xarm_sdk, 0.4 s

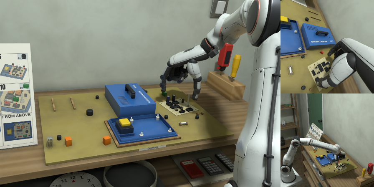R 601 -275 908, 3 -7 -100, 85 53 -1, 71, tips 21 3 177, 21 129 178, 9 62 106, -14 57 94, -30 55 85. Base. Camera -108 389 1310, 75 -52 -41, -53 -84 9
arm.set_servo_cartesian([601.4, -275.2, 908.0, -179.4, 4.3, 121.8])
arm.set_gripper_position(443)
arm.move_thumb(21.1, 3.2, 176.7)
arm.move_index(21.2, 129.1, 178.3)
arm.move_middle(9.0, 62.0, 105.6)
arm.move_ring(-13.7, 56.9, 94.0)
arm.move_little(-30.1, 55.3, 84.5)
base.move(0.0, 0.0, 0.0)

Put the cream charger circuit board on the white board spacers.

arm.set_servo_cartesian([627.1, -298.8, 911.5, -179.9, 1.1, 128.0])
arm.set_gripper_position(445)
arm.move_thumb(21.4, 2.8, 176.3)
arm.move_index(21.5, 129.2, 178.2)
arm.move_middle(9.0, 62.0, 105.7)
arm.move_ring(-13.8, 57.3, 94.0)
arm.move_little(-29.7, 55.4, 84.5)
